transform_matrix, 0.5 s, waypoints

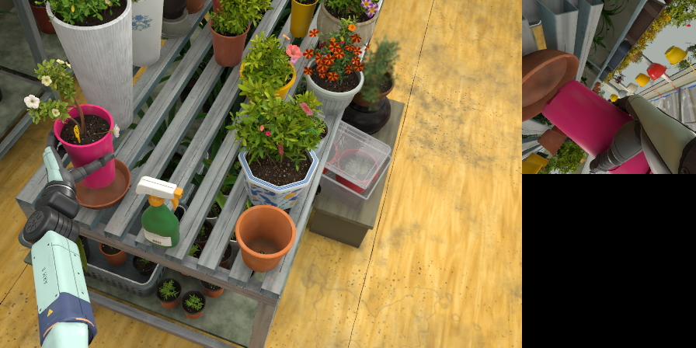R 768 -406 162, -7 -100 -6, 100 -7 -7, 96, tips 15 -9 124, 22 103 125, 5 101 125, -12 101 122, -28 105 101. Camera 172 61 1053, 22 -55 -81, -88 -48 8
matrix: -0.067 0.995 -0.071 0.768 0.069 -0.066 -0.995 -0.406 -0.995 -0.072 -0.065 0.162; gripper: 0.096; thumb: 0.015 -0.009 0.124; index: 0.022 0.103 0.125; middle: 0.005 0.101 0.125; ring: -0.012 0.101 0.122; little: -0.028 0.105 0.101

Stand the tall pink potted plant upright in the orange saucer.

matrix: -0.083 0.994 -0.072 0.768 0.040 -0.069 -0.997 -0.406 -0.996 -0.086 -0.034 0.134; gripper: 0.081; thumb: 0.010 0.029 0.126; index: 0.021 0.082 0.128; middle: 0.005 0.083 0.125; ring: -0.011 0.092 0.123; little: -0.028 0.104 0.101
